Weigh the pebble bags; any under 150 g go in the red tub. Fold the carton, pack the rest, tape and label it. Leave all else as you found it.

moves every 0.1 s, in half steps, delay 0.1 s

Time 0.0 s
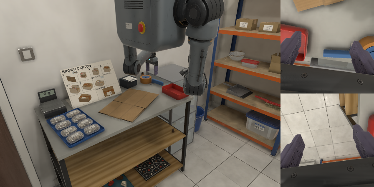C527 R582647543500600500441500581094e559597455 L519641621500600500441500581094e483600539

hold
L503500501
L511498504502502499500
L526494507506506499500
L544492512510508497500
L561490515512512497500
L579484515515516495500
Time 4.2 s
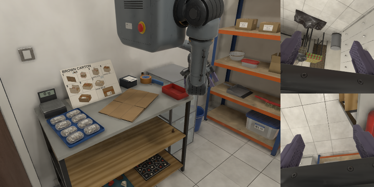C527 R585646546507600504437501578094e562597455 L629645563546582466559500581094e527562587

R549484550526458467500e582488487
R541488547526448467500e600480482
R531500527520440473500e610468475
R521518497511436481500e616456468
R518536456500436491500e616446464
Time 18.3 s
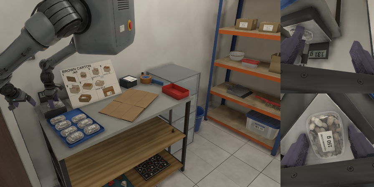C527 R340671552500600500501500400075e404564560 L319645509498582557400500496094e364562414

hold
hold
hold
R504486498500498500500
R514460493500496500500
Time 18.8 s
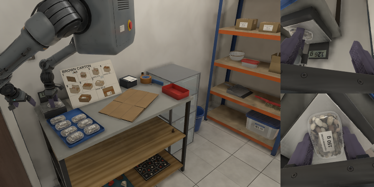C527 R340671552500600500502500400055e404564560 L319645509498582557400500496094e364562414

R537450489500492500500
R569464478499486498500e552504575
R593484468499482498500e562510568
R605492465499480498500e567514561
R612494470499478498500e568512554
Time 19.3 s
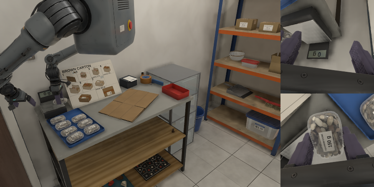C527 R357662546500600501514501401055e415565577 L319645509498582557400500496094e364562414

R613496481499480498500e570506553
R614498492499484498500e569500551
R615498504500488500500
R614500516500490500500
R612500526497492499500
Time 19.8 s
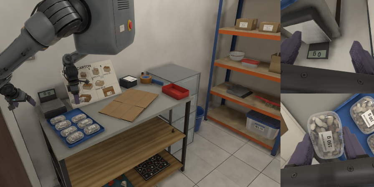C527 R389661544500600501529501404055e435567592 L319645509498582557400500496094e364562414

R612500530497494499500
R614502534500494500500
R616502533500494500500
R614502534500494500500
R614502534500496500500
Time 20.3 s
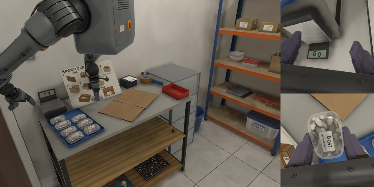C527 R421661552500600500535500406055e460559605 L319645509498582557400500496094e364562414

R614502534500496500500
R614500534500494500500
R614500534500494500500
R614500534498494501500
R614502534498494501500
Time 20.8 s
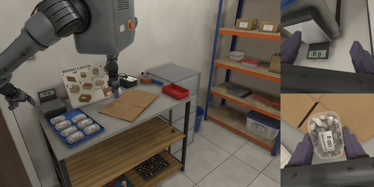C527 R453662562500600500540500408055e481542612 L319645509498582557400500496094e364562414

R612500535500496500500
R612500535500496500500
R614502534500494500500
R614502534501494502500
R613500532501494502500
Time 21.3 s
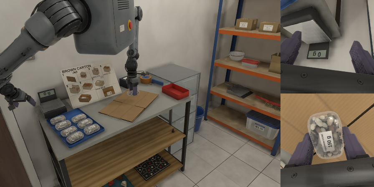C527 R485663571500600500544500410055e490528613 L319645509498582557400500496094e364562414

R612500535500494500500
R614502534500496500500
R614502534500496500500
R614500534500494500500
R615500535502494499500
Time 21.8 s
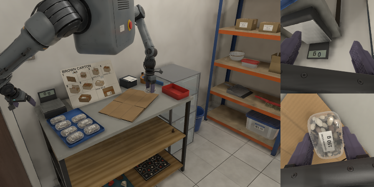C527 R517663581500600500549500413055e494527612 L319645509498582557400500496094e364562414

R616500533502496499500
R616500533500496500500e516548483
R614500534500494500500e523552478
R610502535502494499500
R618500532501494497500
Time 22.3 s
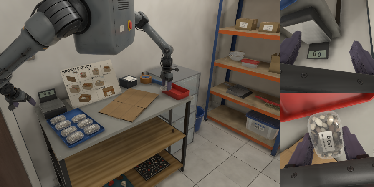C527 R549663590500600500554500416055e500538608 L319645509498582557400500496094e364562414

R616502533
R599500530502496499500
R555498518
R514500506
hold
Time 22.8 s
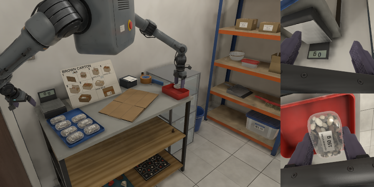C527 R572663597500600500557500418055e513550596 L319645509498582557400500496094e364562414

R498500501500500500500
hold
hold
R500528500
R500558500
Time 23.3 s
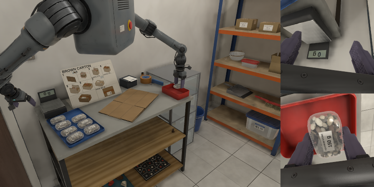C527 R572664597500600500557500418055e513550596 L319645509498582557400500496094e364562414

R499568498
R500564500
R501548502
R502532499
R503514501
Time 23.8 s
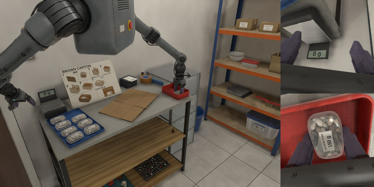C527 R572681597500600500557500418055e518561585 L319645509498582557400500496094e364562414

hold
hold
hold
R498502501500500500513
hold
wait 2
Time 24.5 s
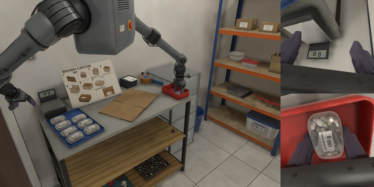C527 R572682597500600500557500418056e519562582 L319645509498582557400500496094e364562414

hold
hold
R500494500
R500462500
R498430501e470456561
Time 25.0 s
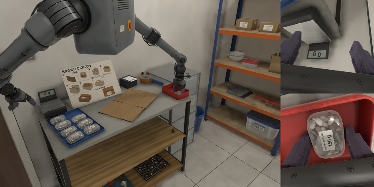C527 R572680597500600500557500418068e519562583 L319645509498582557400500496094e364562414

R489422501
R472434489
R437464475
R404488467
R386500462498498501500
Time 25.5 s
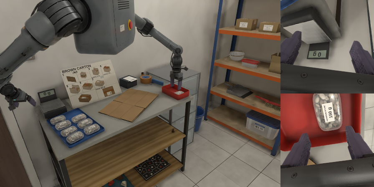C527 R562665593500600501557500418068e508548600 L319645509498582557400500496094e364562414

R385500460
R387500459
R387500459
R385500460
R385500460500498500500
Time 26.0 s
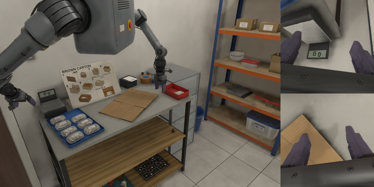C527 R530664582500600500557500418068e497534610 L319645509498582557400500496094e364562414

R388500461
R388502461
R388502461498500501500
R386500462
R385500460
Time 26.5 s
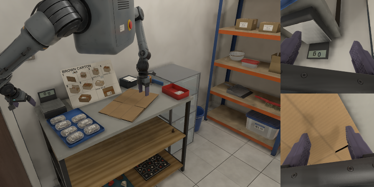C527 R498665571500600500558500419068e493530612 L319645509498582557400500496094e364562414

R387500459500498500500
R387500459
R388500461
R388500461e457546499
R388500461
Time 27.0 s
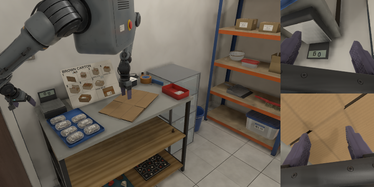C527 R467664560500600500559500419068e487537612 L319645509498582557400500496094e364562414

R385500460500498500500
R388500461
R388500461
R388500461
R388500461
